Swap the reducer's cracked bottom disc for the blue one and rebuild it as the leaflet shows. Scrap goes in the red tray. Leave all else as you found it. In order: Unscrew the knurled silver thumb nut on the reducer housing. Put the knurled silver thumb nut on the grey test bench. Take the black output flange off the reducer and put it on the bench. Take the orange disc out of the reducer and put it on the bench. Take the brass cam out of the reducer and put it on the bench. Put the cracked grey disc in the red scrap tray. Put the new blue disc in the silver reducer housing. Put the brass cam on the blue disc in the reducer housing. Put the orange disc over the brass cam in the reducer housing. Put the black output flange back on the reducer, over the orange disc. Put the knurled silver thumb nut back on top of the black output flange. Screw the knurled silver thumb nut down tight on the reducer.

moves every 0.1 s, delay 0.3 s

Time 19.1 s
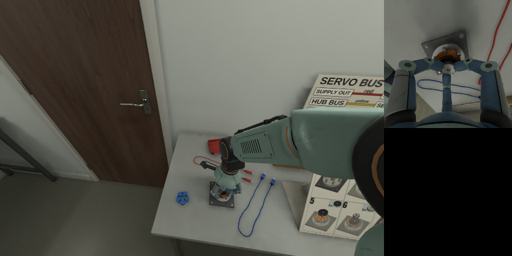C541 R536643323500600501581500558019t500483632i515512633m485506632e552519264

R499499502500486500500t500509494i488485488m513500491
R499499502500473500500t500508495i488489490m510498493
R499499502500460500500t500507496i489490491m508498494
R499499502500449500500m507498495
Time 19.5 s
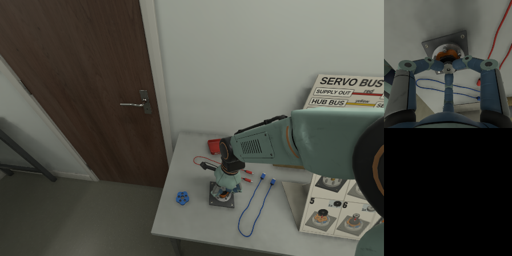C541 R536643323500600501574500567019t500483632i518507633m488510632e552519264

R498499501500444500500t500506496i490491492
R498500501500443500500i490492492m507498495
R499500501500442500500m506497495
R499500500500441500500t500505497m506497496
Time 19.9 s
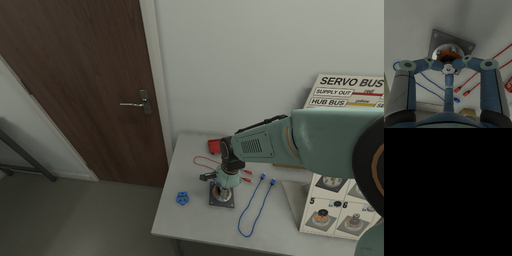C541 R530642321500600500521500598019t500482632i518507633m488510632e547518262

R499500500500443500500i491493493
R499500500500442500500
R499500499500443500500i490494493m506497496
R500500499500441500500
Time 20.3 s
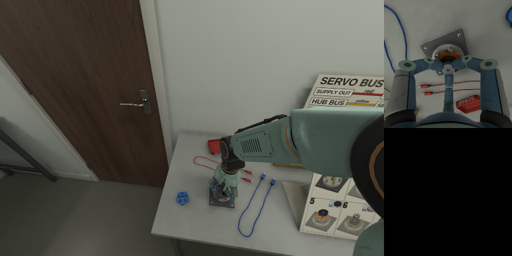C541 R530642321499600500438499578019t500482632i518507632m487510631e547518262

R500500499500443500500m505497496
R500500499501442500500
R500500499501442500500
R501500499500442500500
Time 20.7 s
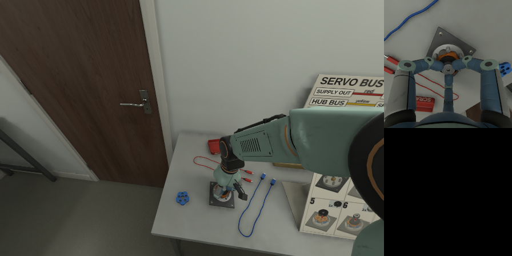C541 R530642321500600500400500502019t500482632i517507632m487510631e547518262

R501500500500442500500
R501500500500442500500
R501500500500449500500
R501500500500460500500
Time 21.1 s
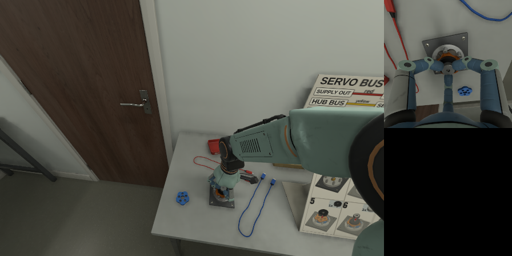C541 R530642321500600500443500418019t500482632i516508632m486509631e547518262

R501500500501474500500
R501500500501488500500
Ri491494494m506496497
hold
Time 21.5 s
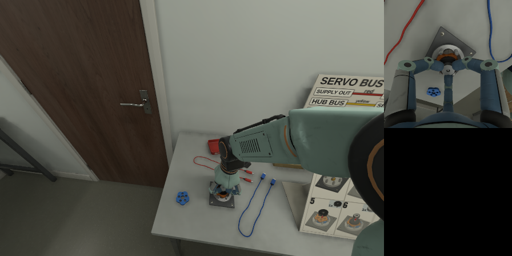C541 R536643324500600500497500400019t500482632i516508632m486509631e552519264

hold
R501501501500505500500t500503499i496497497m503498498
R501501501500510500500t500501500i500499500m501500500
R501500500500522500500t500498500i502501500m498501500
R501500500499535500500t500497500i502501500m498501500
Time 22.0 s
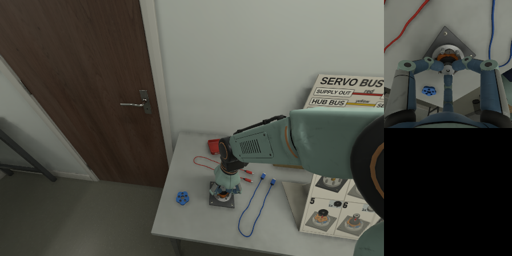C541 R536643324500600501502501400019t500482632i516508632m485509632e552519264

R500501500499546500500
R500501501500553500500i501501500
R500500500500556500500
R500500500500557500500
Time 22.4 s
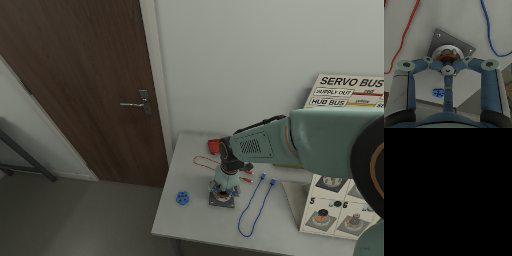C541 R536643324500600500463500407024t500480632i518509632m483511632e552519264

R500500500500557500500
R500500500500556500500
R500500500500556500500m499500500
R500500500500556500500t500499500i500501500
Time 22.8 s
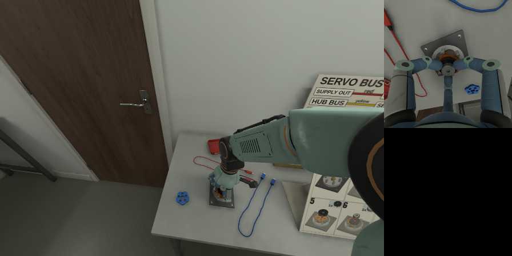C541 R530642321500600500410500457025t500479632i519509632m483511632e547518262

R500500500500557500500
R500500500500557500500
R500500500500556500500m499500501
R500500500500556500500t500500501
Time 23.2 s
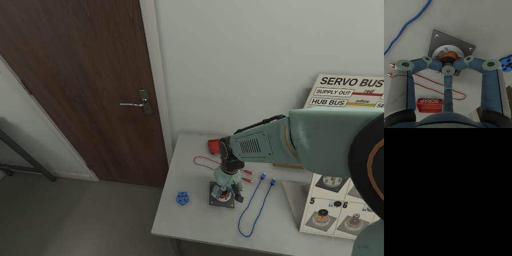C541 R536643324500600500408500540026t500479632i519510632m482511632e552519264

R500500500500556500500
R500500500500556500500
R500500500500557501500
R500500500500558501500
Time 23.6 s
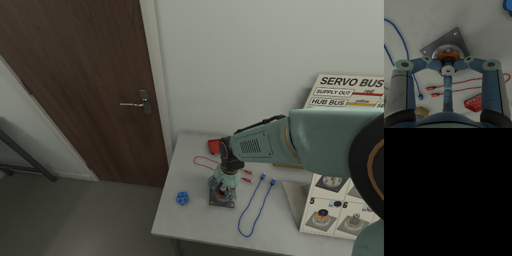C541 R530642321500600500471500596027t500478632i519510632m481511633e547518262

R500499500500557500500
R500500500500557500500
R500500500500556500500
R500500500500558500500
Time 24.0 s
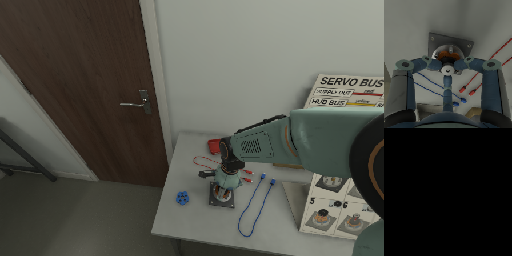C541 R530642321499600500554500584027t500478633i519510632m481511633e547518262

R500500500500557500500
R500500500500556500500
R500500500500556500500
R500500500500555500500
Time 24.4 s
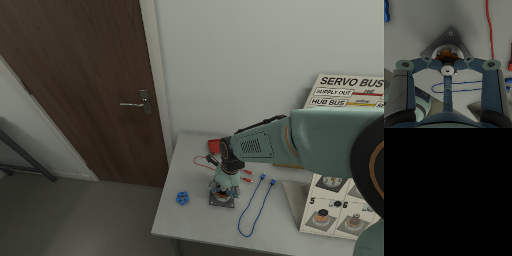C541 R530642321500600501599500513027t500478633i519510632m481511633e547518262

R500500500500545500500
R500500500500533500500
R499500500500518500500
hold
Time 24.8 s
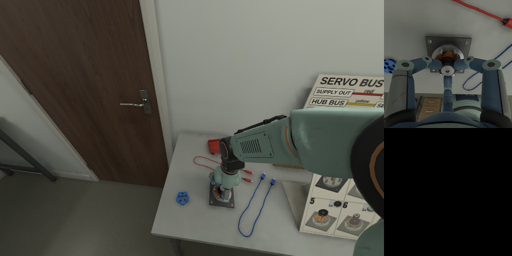C541 R530642321500600501575501434027t500478633i519510632m481511633e547518262

R500500500
hold
Rt500505500i496498501m505498500
R500500500500496500500
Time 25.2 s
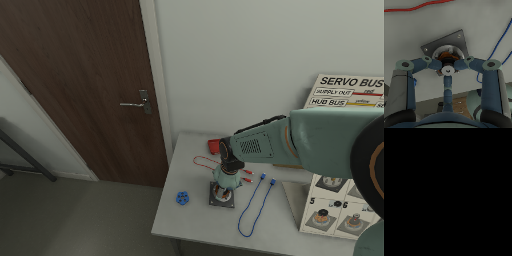C541 R530642321500600501552501414027t500478633i519510632m481511633e547518262

R500500500500491500500t500505500m505498500
R500500500500479500500t500500499i499500499m501499499
R500500500500466500500t500502497i496497496m505497496
R500500500500455500500t500505496i492495494m508495494
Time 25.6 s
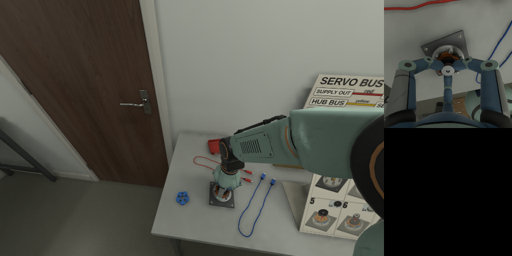C541 R530642321500600501556501417021t500482633i516509633m483510633e547518262

R500500500500448500500t500507496i491494494m510495494
R500500500500445500500
R500499500500443500500
R500499500500443500500
